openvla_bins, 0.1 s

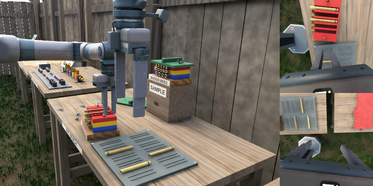R -26 19 563, -2 96 28, 35 27 -90, 128. L -130 79 1033, -2 96 28, 83 -14 54, 28. Base. Camera 495, 2 -96 -28

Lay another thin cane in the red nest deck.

128 128 128 128 128 128 255 137 138 123 129 94 118 55 128 128 128
